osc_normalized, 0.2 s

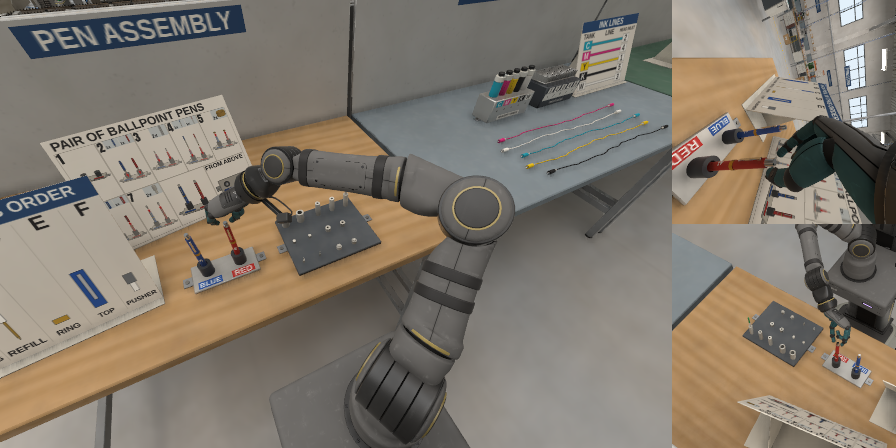R 495 158 159, 45 15 -88, 1 99 17, 10, tips 13 23 104, 13 55 105, 6 37 62. Base. Camera 11 124 614, 60 -29 -74, -44 -90 0

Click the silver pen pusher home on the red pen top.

[0.000, 0.000, -0.014, 0.000, 0.000, 0.000, 0.75, 0.000, 0.000, 0.000, 0.000, 0.000, 0.000, 0.000, 0.000, 0.000, 0.000, 0.000, 0.000]
